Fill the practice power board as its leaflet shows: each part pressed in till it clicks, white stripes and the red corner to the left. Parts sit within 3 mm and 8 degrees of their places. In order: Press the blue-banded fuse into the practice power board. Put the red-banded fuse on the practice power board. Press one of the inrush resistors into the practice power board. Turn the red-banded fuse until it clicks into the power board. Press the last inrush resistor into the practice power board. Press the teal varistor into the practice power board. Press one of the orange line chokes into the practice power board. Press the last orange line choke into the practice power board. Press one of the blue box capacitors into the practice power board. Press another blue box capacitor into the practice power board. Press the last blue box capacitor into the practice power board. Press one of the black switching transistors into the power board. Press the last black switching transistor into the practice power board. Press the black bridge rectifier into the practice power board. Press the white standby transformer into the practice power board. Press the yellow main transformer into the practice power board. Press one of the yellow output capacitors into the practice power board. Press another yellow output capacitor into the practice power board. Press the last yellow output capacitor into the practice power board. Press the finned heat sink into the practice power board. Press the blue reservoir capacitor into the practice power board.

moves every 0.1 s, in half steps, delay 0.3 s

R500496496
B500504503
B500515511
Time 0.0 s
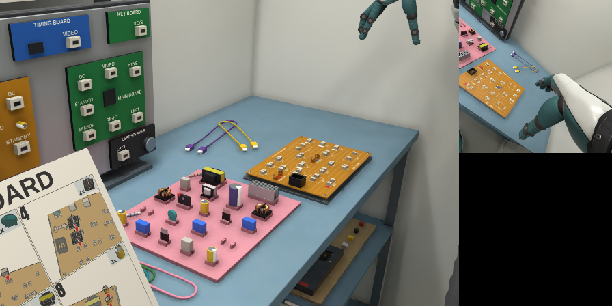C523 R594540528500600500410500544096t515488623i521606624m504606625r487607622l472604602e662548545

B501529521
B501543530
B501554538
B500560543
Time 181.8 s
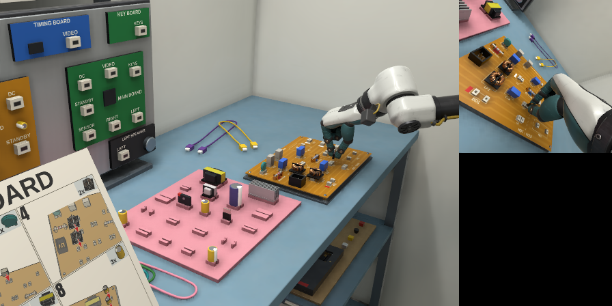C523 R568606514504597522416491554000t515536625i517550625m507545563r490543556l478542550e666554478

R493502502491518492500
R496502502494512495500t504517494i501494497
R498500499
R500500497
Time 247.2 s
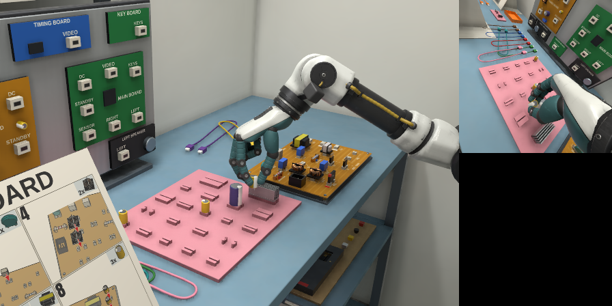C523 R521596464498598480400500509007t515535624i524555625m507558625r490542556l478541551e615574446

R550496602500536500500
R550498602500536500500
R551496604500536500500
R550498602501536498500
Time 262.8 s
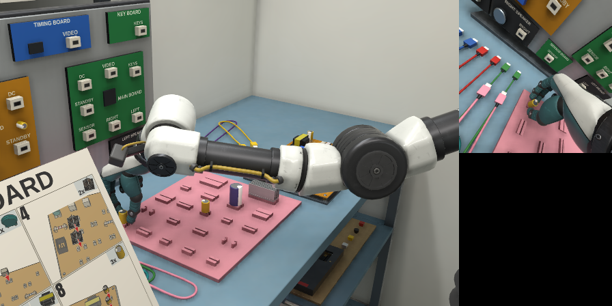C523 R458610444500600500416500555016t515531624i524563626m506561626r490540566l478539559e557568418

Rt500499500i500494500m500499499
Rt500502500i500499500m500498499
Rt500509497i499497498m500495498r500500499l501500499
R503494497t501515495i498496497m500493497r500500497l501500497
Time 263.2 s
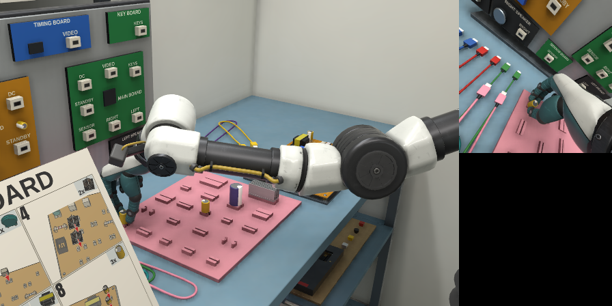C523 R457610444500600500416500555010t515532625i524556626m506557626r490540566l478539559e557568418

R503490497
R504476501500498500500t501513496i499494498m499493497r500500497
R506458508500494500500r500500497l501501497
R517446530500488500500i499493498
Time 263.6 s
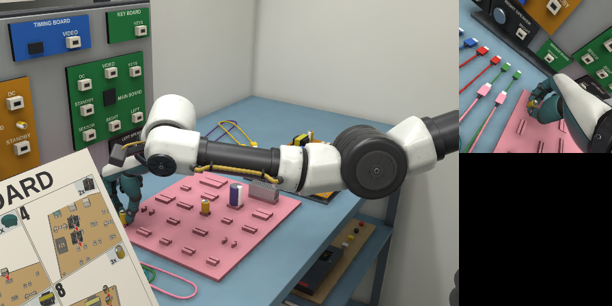C523 R458609444500600500416500555008t516534624i524557625m507556626r490540563l479539557e557568418

R530444560500480500500m500493497r500500497
R542452586500474500500t501513496i498492497r500500497l500500498
R551466598500470500500t501514496m500493497l500500498
R556480600500468500500r500501498
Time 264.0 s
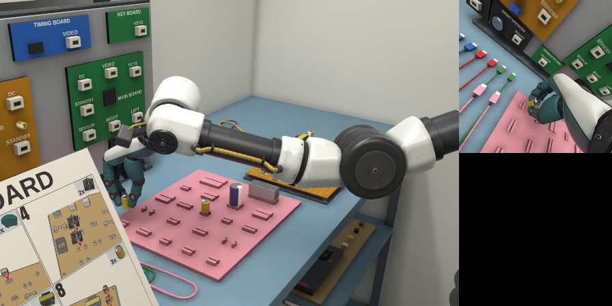C523 R460600450500600500412500548007t516534624i524557625m506556625r490540560l480540554e558570422

R561488599500466500500t501515495r500501498l500501499
R562494594500466500500l500501499
R564494594500468500500t501516494i498491497m500492496r499501499
R569496592500468500500t501517494l500501499
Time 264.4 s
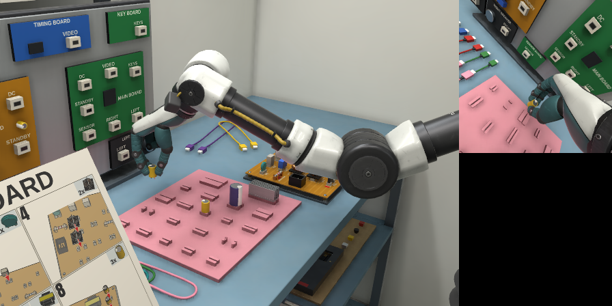C523 R471596471500600500404500527007t516534624i524557625m506555626r491540558l479540552e563577437

R573496591498466499500r499501499
R577496589498466499500m499491496r500501499
R578496584500466500500r500502499
R583496581500466500500
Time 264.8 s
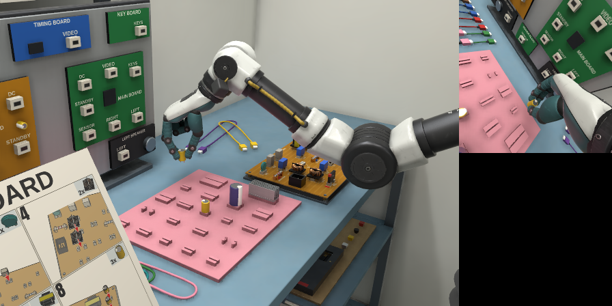C523 R485596490500600500400500504006t516535624i524557626m507556626r490541557l478541551e572581456

R584496577500466500500
R587494574499466502500
R591496572497466500500
R594496569498466499500
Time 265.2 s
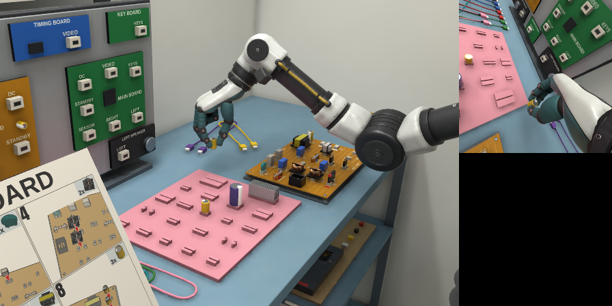C523 R501596507500600501402500480006t516535624i524557626m506555626r490543556l478541551e585579474

R593496566500466500500
R597496562500466500500
R601496560498468499500t500516494i498490496m500492496
R605496555498466499500
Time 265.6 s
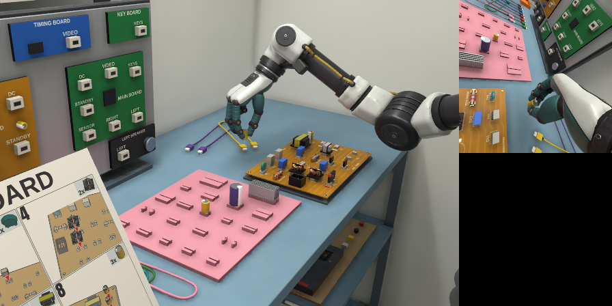C523 R519596522500600501410500456006t516535624i524557626m506555626r490543556l478541551e599573488

R604496551500466500500
R606498548500468500500
R607502544500468500500
R607510538500468500500
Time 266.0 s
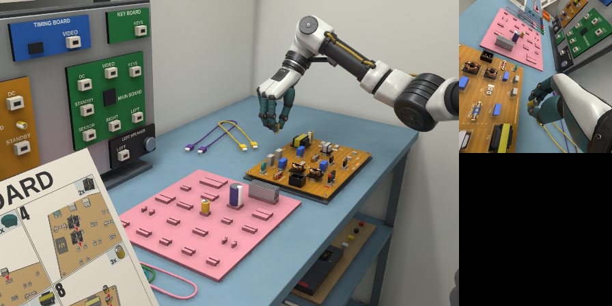C523 R540596534500600500423500436006t516535624i524557625m506555626r490543556l478541551e611566497

R601520533500470500500
R583530523498476499500
R556536514498484499500
R530532505501492498500
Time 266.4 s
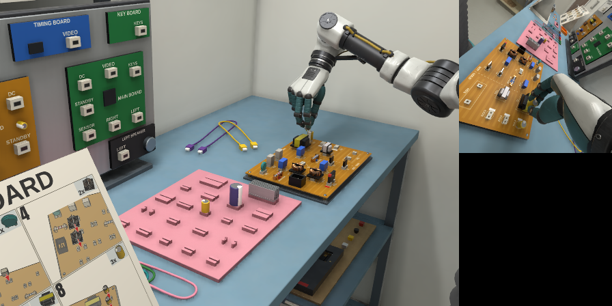C523 R561599543499600500439500421006t516535624i524557625m506555626r490543556l478541551e620560501

R513514498501496498500
hold
hold
hold
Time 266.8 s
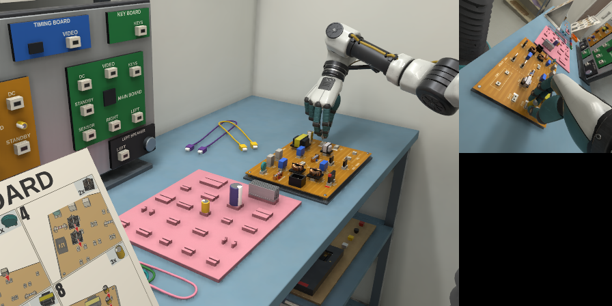C523 R568605546500600500445500416006t516535624i524557625m506555626r490543556l478541551e621561501

hold
hold
R501496493
hold
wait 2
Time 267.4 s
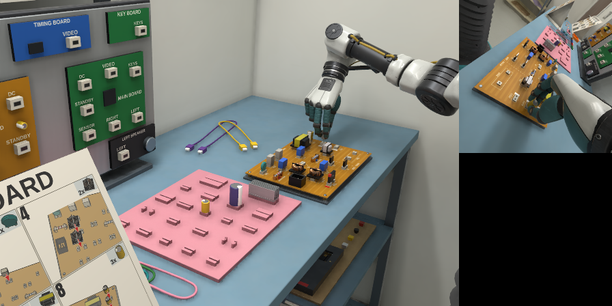C523 R568605546500600500445500416006t516535624i524557625m506555626r490543556l478541551e621561501

R504496495499496502500
R504498495496490505500
R501500496495486506500
R502500494496486505500
R501500493t499516494
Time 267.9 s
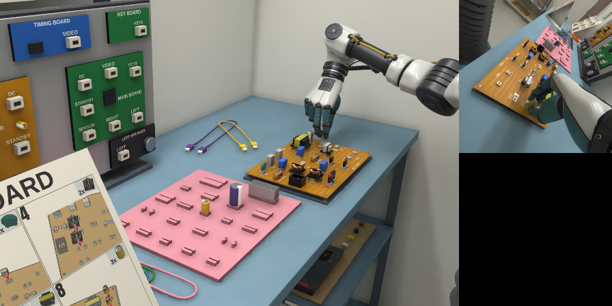C523 R568605546499600499447499415006t516535624i524557625m506555626r490543556l478541551e618561501

hold
R504500493
hold
R504500493
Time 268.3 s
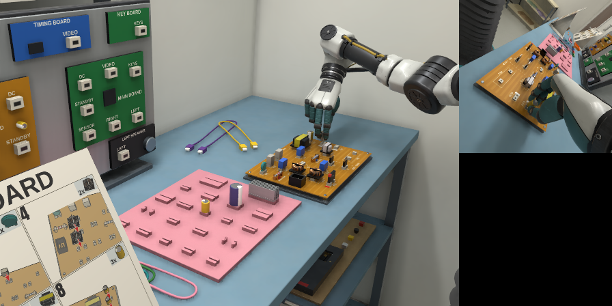C523 R568606546497600496453495412006t515535624i524557625m506555626r490543556l478541551e613559500

R502502494
hold
hold
hold
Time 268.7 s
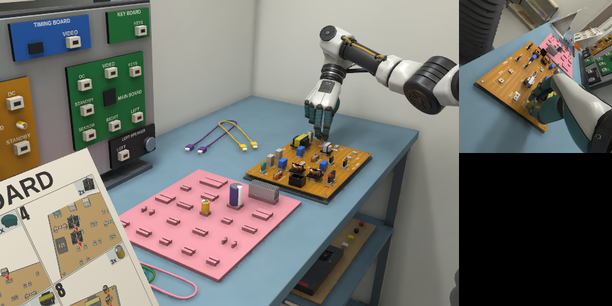C523 R568607545497600497453496412006t515535624i524557625m506555626r490543556l478541551e613560500

R505502494
R505506494
R504510495
R502514494
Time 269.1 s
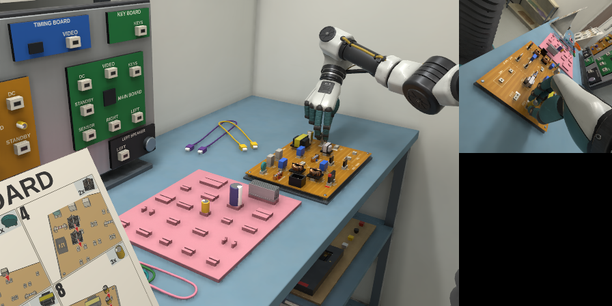C523 R568607545497600497453496412006t515535624i524557625m506555626r490543556l478541551e613560500

R502512494
R502510494
hold
hold
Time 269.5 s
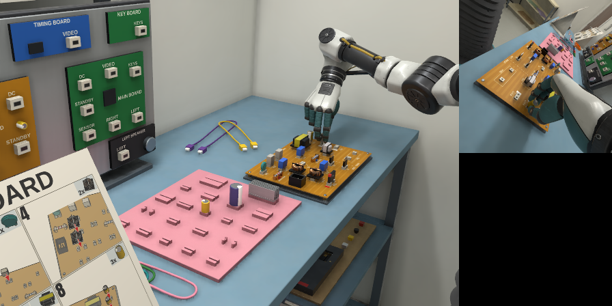C523 R568608545497600497453496412006t515535624i524556625m506555625r490543556l478541551e612560499

R502502494
R502496494
R504494495t501517495m500493497
hold
hold
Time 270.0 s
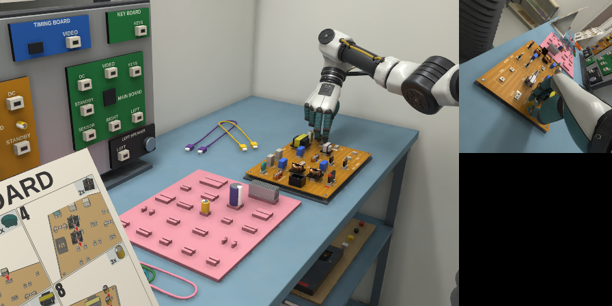C523 R568608545497600497453496412006t515534624i524556625m506555625r490543556l478541551e612560499

Rt500508497i499495498m500496498
Rt500500499i500499500m500499500
Rt500498500i500502500m500502500
Rt500496500i500504500m500504500
Rt500491500i500510500m500512499r500499502l500499501
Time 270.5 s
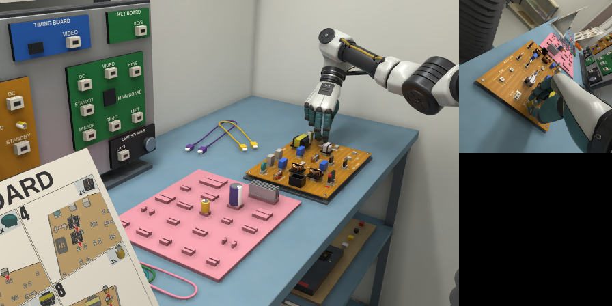C523 R568608546497600497453496412007t515534624i525557625m506556626r490543556l478541551e612560500

R504496493t500491500i499511500m500514499r500497503l501497503
Rt500495500i499507500r500499505l500498505
Rt500499500i499502500m500503500r500499503
R502494494r500500502l500500502
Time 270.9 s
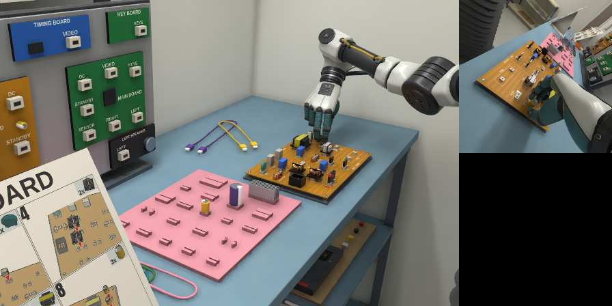C523 R568608546497600497453496412024t515526624i525566625m506566625r490542558l478540552e613560500

R502492494r500501504l500501503
R502482491m500499500r500501504
R502468491500504500500
R496454489500508500500r500500502l501500501
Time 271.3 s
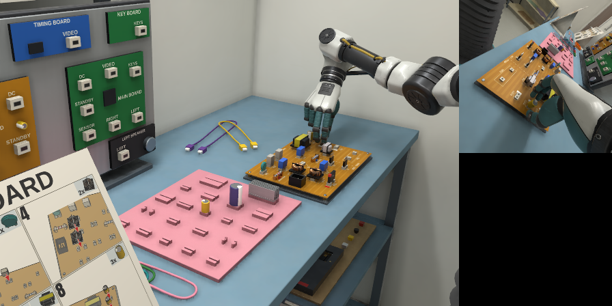C523 R568608546497600497453496412028t515525624i524568625m506569625r490541561l478539556e613560500

R486442486500512500500r500499501
R477440481500516500500l501499501
R473450477500518500500
R478466479500514500500r500499501
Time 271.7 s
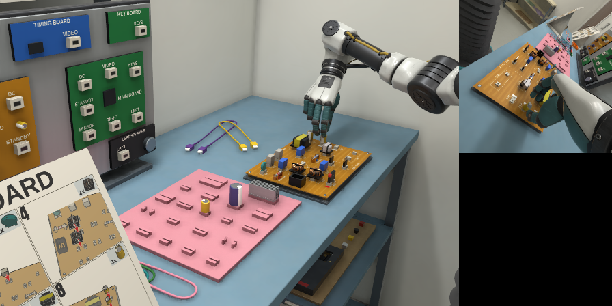C523 R566600544497600497449496414028t515525624i524568625m506568625r490542565l479540559e617559501

R489482488
hold
hold
hold
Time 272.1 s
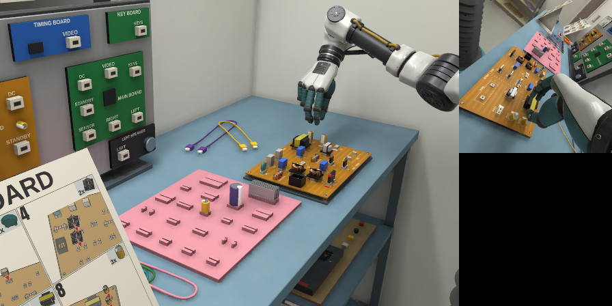C523 R561593542497600497441496419028t515525624i524568625m506568625r490540566l479539559e621558502

hold
R504498495
Re497494497
Re494486495
Re489478491
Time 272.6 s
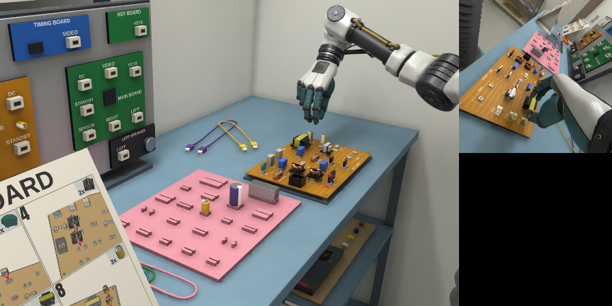C523 R561594542497600497441496419028t515525624i524568625m506568625r490540566l479539559e620558502

Re486476488
R502500494e486472488
Re483468489
Re482468487
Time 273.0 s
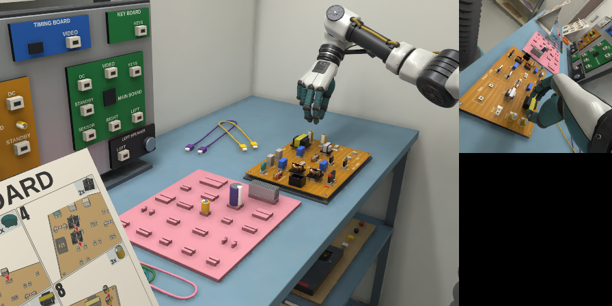C523 R561593542497600497441496419028t515525624i524568625m506568625r490540566l479539559e620555500

R504496495e483468489
Re484472491
R503494497e485476493
R501494496e488484495
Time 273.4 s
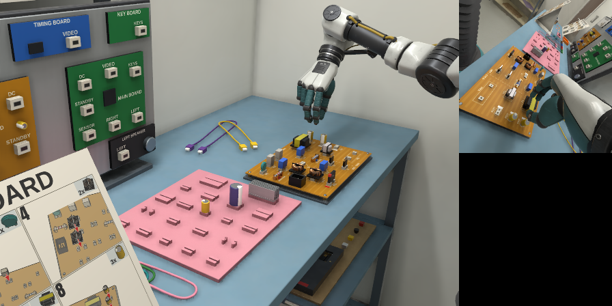C523 R561594542497600497441495419028t515525624i524568625m506568625r490540566l479539559e617549498

R501494496e494488498
hold
hold
hold
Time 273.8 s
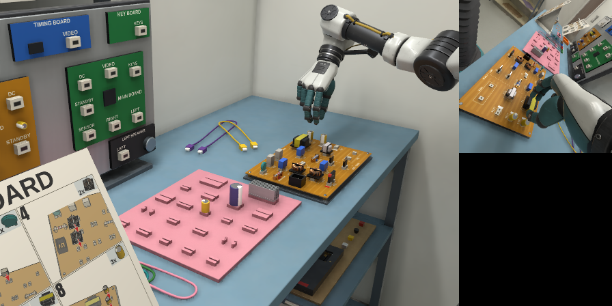C523 R561593542497600497441496419028t515525624i524568625m506568625r490540566l479539559e615545497

hold
R478480479502516501500
R453468463502530501500
R440468447500538500500
R437476441500540500500
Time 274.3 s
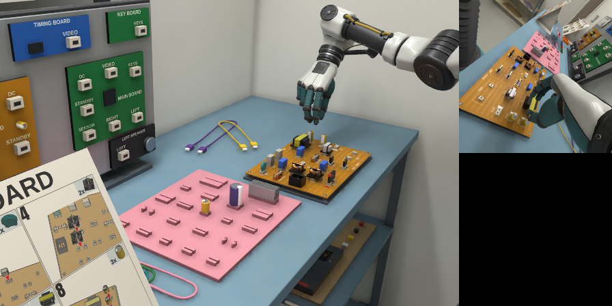C523 R560593541497600498438496421028t515525624i524568625m506568625r490540566l479539559e617546497

R440486438500540500500
R442492438500540500500
R444494436499540502500
R446494433499540502500
